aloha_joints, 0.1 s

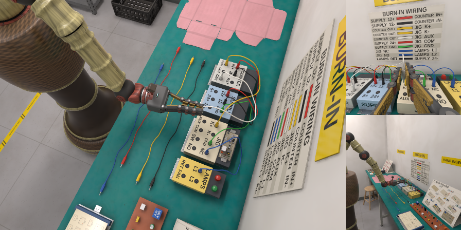R joints 26 36 97 24 161 65 7, 730 -247 156, 99 -16 -5, -16 -99 0, 10. Torso joints 404. Base. Camera 711 -587 895, -8 38 -92, 99 11 -5
[0.449, 0.627, 1.687, 0.420, 2.819, 1.139, 0.128, 0.07, 0.404, 0.000, 0.000, 0.000]

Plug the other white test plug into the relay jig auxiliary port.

[0.447, 0.774, 1.615, 0.364, 2.821, 1.158, 0.121, 0.00, 0.403, 0.000, 0.000, 0.000]
